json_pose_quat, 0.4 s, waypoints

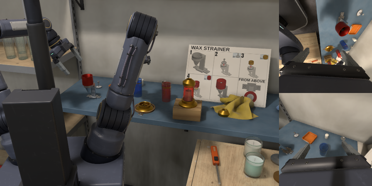R 532 -295 199, 83 -3 -56, 7 -98 16, 110. L 415 10 247, 5 -52 -85, 89 -37 28, 110. Base. Camera -870 -295 681, 91 -1 -42, -2 -100 -3
{"right": {"position": [0.532, -0.295, 0.199], "rotation": [0.055, 0.880, 0.071, 0.466], "gripper": 0.110}, "left": {"position": [0.415, 0.010, 0.247], "rotation": [0.242, 0.820, 0.505, -0.119], "gripper": 0.110}, "base": [0.000, 0.000, 0.000]}

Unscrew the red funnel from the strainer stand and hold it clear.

{"right": {"position": [0.547, -0.298, 0.185], "rotation": [0.068, 0.922, -0.020, 0.381]}, "left": {"position": [0.450, -0.004, 0.231], "rotation": [0.245, 0.934, 0.258, 0.018]}}
